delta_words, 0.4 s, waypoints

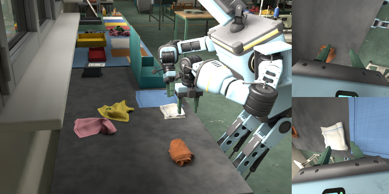R 146 633 1510, 7 88 -47, -16 47 87, 60. L 189 561 1165, 0 100 0, 98 0 20, 60. Base. Camera 710, 1 40 92, 100 -2 0

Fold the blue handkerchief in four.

R left 18 up 35 near 18 tipaway 22 tipleft 4 L right 0 tipaway 0 B500500500
